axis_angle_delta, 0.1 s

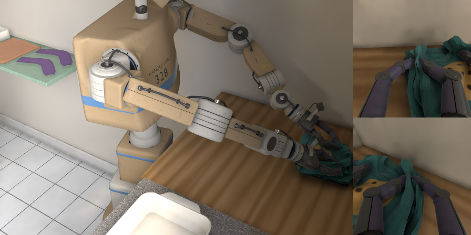R 684 -104 964, 87 28 -41, 29 -96 -3, 3, tips 0 -15 144, 0 4 145. L 691 15 963, 87 -27 -41, -28 -96 4, 2, tips 0 16 144, 0 -2 145. Base. Camera 440 -1007 1720, -24 78 -58, 96 29 0

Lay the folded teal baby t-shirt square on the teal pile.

right position: 0.0 -0.2 0.0; rotation: -0.99 -0.16 0.05 0.2; gripper: 5.2; thumb: 0.0 -2.2 0.2; index: 0.0 3.3 0.1
left position: 0.0 0.2 0.1; rotation: 0.30 -0.85 -0.43 0.1; gripper: 5.3; thumb: 0.0 2.0 0.1; index: 0.0 -3.5 0.1
base: 0.0 0.0 0.0
